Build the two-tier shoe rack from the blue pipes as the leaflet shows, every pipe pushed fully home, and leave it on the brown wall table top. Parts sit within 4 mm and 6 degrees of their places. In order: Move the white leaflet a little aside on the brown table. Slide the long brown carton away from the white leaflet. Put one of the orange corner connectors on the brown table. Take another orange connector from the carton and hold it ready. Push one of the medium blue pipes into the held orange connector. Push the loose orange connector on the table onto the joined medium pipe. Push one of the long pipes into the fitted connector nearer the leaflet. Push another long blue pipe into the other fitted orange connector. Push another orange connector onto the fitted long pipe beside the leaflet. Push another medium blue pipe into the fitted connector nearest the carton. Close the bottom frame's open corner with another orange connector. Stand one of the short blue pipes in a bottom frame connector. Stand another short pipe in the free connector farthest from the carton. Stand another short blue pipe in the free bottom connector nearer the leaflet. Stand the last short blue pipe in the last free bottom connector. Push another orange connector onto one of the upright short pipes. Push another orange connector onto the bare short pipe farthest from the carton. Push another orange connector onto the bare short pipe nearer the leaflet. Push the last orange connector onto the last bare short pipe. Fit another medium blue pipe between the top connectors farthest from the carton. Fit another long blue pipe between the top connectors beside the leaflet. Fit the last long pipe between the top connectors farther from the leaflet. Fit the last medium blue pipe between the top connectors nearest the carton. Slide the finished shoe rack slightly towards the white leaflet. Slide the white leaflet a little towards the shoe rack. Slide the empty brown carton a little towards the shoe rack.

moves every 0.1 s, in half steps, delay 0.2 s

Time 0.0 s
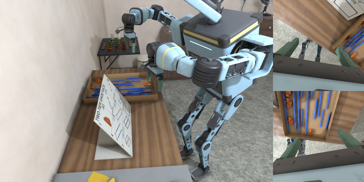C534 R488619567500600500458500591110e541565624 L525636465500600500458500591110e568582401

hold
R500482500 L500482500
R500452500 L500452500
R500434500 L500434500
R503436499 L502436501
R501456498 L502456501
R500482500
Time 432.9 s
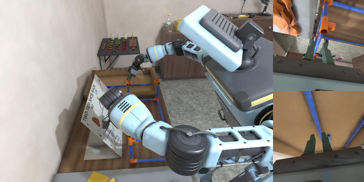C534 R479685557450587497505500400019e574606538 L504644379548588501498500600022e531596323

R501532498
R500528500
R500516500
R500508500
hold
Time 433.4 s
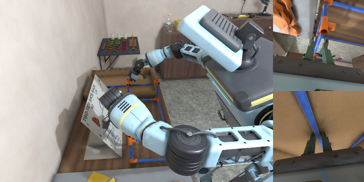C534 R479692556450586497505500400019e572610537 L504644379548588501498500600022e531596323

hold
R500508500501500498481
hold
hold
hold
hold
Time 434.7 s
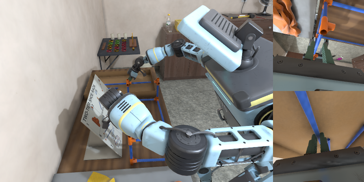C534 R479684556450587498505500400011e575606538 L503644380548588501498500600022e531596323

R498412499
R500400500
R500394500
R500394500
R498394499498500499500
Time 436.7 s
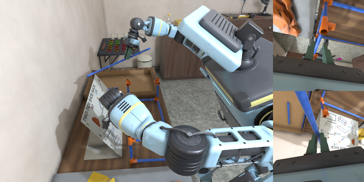C534 R484613505470592474566500425011e573583535 L503644379548588501497500600022e531596323

R513498389495458502500 L474482494478448528500
R513498389492458503500 L474482496480444531500e511456478
R512504391492460505500 L474480496483444532500
R513514395492462505500 L474480496486442531500
R510540407492466505500 L472484495490440531500
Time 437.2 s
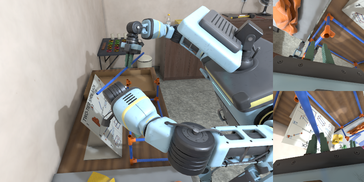C534 R488613474482590460590499457011e565581529 L498640379526597501455511588022e533586318

R507568428492474503500e475520488 L472492495493444529500
R503590458495484502500e484526496 L480512497497460520500
R501600486 L489528500499478513500
R500600500 L496526500
R501586503
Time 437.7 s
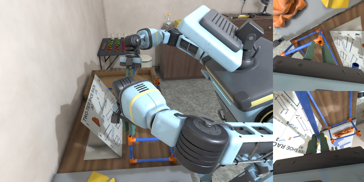C534 R490630455490587451598500481011e559588527 L491639377501600500418501557022e535581315

R501570503
R499554502
R500530500
R500510500
hold
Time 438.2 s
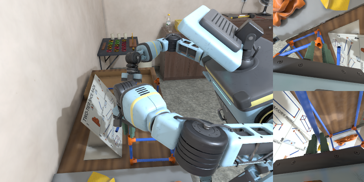C534 R490649455490586451598500480011e558595527 L491641378500600500417500556022e535582315

hold
R517500500 L500514504500514500500
R537500499 L501528509500528500500
R550500498500498500500e528492522 L502530507500522500500
R553500497 L501522503
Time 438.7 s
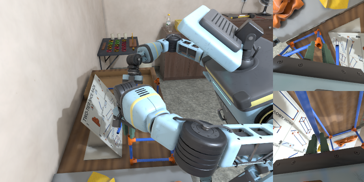C534 R493650455490587451598500480011e559595528 L491643378500600500422500562022e535582315

R546504498 L500512500500502500500
R532510500
R515508499
hold
hold
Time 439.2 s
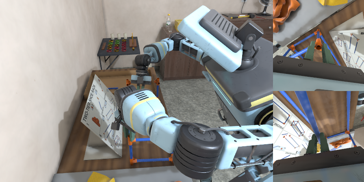C534 R504651455490587451598500481011e566595533 L491647379500600500426500567022e534585315

R500500500 L500500500500500500478
hold
hold
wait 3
R501500492 L500500500500496500500
R503500486 L500500500501494498500
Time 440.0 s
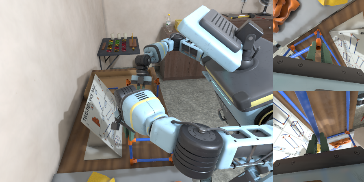C534 R504651455491587451598500481011e566595533 L491647379500600500426500567015e534585315

R502500488
R501498492
R500500494498498499500
R500500494
R501500496
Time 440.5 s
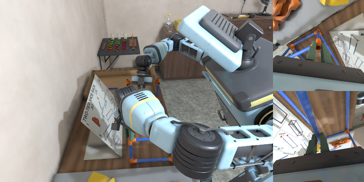C534 R505651452491587451598500481011e565594533 L491647379501600500424500565015e534586315

R503498497
R504500500
hold
R487500501499492502500
R469500503499484502500 L498500499500502500500
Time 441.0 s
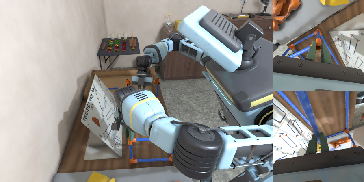C534 R505651451491586450598500481011e565595533 L491647379501600500424500566015e534586315

R461500502500482500500 L498502499500504500500
R461500502500484500500 L500502500500504500500
R463500501500484500500 L500500500500504500500
R467500502500486500500 L501500498500504500500
R480500501
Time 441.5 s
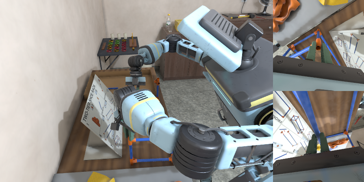C534 R497651452498586449600500495011e559595528 L491647379501600500426500567015e534586315

L500500500
hold
hold
hold
hold
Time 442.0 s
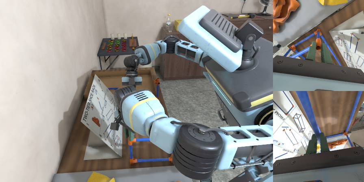C534 R493651452500586449600500500011e555596525 L491647379501600501427500568015e534586315

R499500497
R500500496
R500500496
R500500496
hold
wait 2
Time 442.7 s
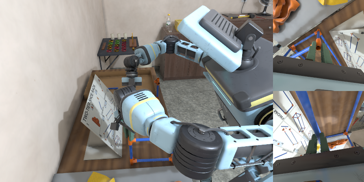C534 R493651451500586449600500500011e555596525 L491647379501600500427500568015e534586315

R499500497
R500500494
R500500494
R500500494
R500500494
R500500496
R499500497
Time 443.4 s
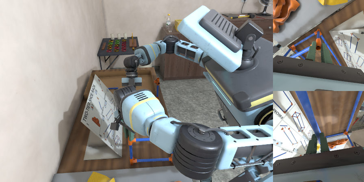C534 R493651450500586449600500500011e554596524 L491647379501600500427500568015e534586315

hold
R501500498
hold
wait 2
L499500502502500501510
L499500502502500501508
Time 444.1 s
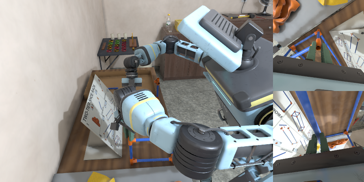C534 R493651449500586449600500500011e554596524 L491647379501600500427500568015e534586315

hold
hold
L502490501
L501468503
L501460524506490500500
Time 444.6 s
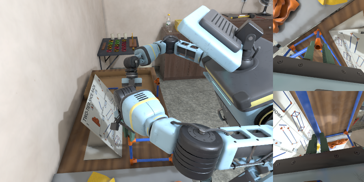C534 R493651449500586449600500500011e554596524 L491646379501600501427500568023e534585315

L504472557518474498500
L504486585526462495500
L501494601531454493500e491508533
L502498610533452491500
L504496611534452490500
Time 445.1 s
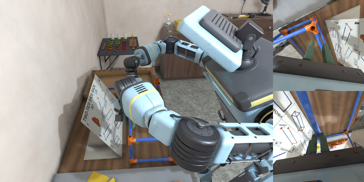C534 R493651449500586449600500500011e554596524 L491640396501598519411492546023e533585321

R500500500 L505496609534454485500
L504496605534456483500
L502508584527464485500
L500526549516480491500
L501530520508492497500
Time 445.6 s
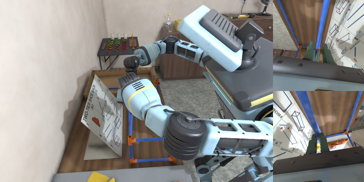C534 R493651449500586449600500500011e554596524 L493639423500589545400497507023e531590330

L500516504
hold
hold
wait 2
L498516499502500501500
L497530501503502499500
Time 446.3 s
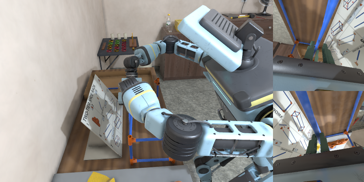C534 R493651449500586449600500500011e554596524 L493644427500587549400500501023e530594332

L497530501
L499524502
L500522500
L500520500
L500514500
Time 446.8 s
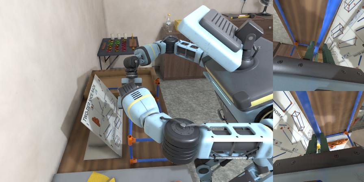C534 R493651449500586449600500500011e554596524 L492650427501586550400500501023e530598332

hold
hold
L500498500502500501477
hold
hold
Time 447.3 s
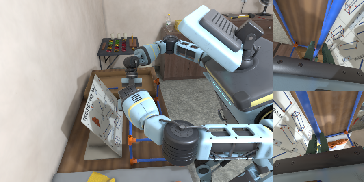C534 R493651449500586449600500500011e554596524 L492653427501586551400500501023e530600332

hold
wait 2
R498498499
R496496499500500500511
hold
hold
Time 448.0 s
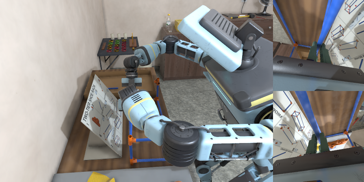C534 R493651449500586449600500500011e554596524 L492652427501586551400500501011e530600332

R500500500
R500496500
R500478500
R500460506502498501500e506476502
R502458529508490507500
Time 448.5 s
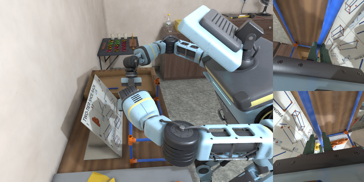C534 R492650449500586449600500500022e554595524 L492652427501586551400500501011e530600332

R502468555516478513500
R503476581524466516500
R503482598528460517500
R503484604530456516500
R502486606531454514500e519484512
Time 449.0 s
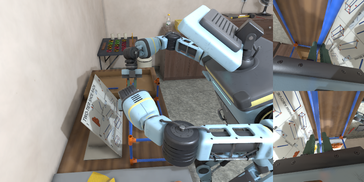C534 R493641463500592462598509520022e559590527 L492652427501586551400500501011e530600332

R502484606531452510500 Le499492502
R504484605531452508500
R504488600530454505500
R501496591526460504500
R501516558518474503500
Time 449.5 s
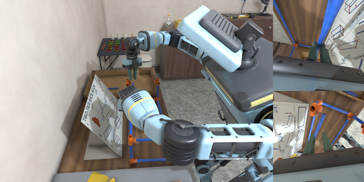C534 R494636492500599489578507562022e564587531 L492652427501586551400500501011e530599332

R501534524508490501500
R500528506503498499500
hold
hold
hold
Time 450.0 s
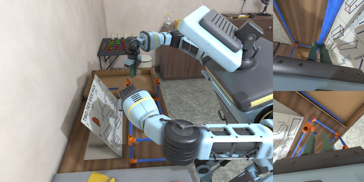C534 R494641502500600499567500575022e566589532 L492652427501586551400500501011e530599332

R479502494
R457506490502500501500
R450508489e461488468
R458506492e470490473
R475502497
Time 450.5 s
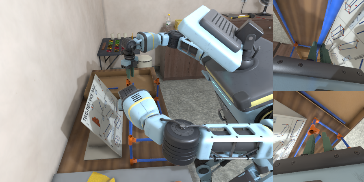C534 R487642501500600500567500574022e559588527 L492653427501586551400500501011e529599332

R492500499
hold
hold
hold
hold
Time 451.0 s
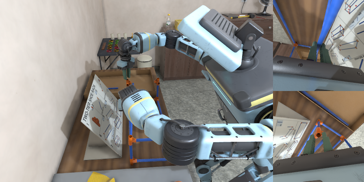C534 R484642500500600500567500574022e557588525 L492652427501586551400500501011e530598332

R499512502
R499522502
R499526502500498500500
R500522500
R500512500
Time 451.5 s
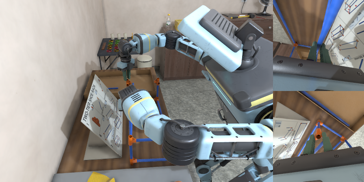C534 R483646500500600500566500575022e557589525 L492652427501586551400500501011e530598332

hold
hold
R500500500500500500478
hold
hold
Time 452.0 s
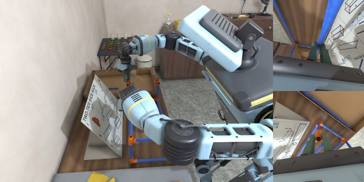C534 R483647500500600500566500575016e557590526 L492652427501586551400500501011e530598332

hold
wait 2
R500500504497500501500 L501500498
R499500508496500500500 L500500496
R499500508494500500500 L500500496
R499500508494500500500 L500500496
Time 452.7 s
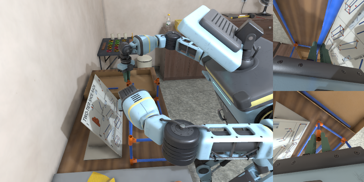C534 R483647501500600499566501575015e557590526 L492652427501586551400500501011e530598331

R499500513494500500500 L500500494
R501500515494500500500 L498500493
R500500511 L489500496500492500500
R499500504498500499500 L480498497500486500500
L484498498500490500500
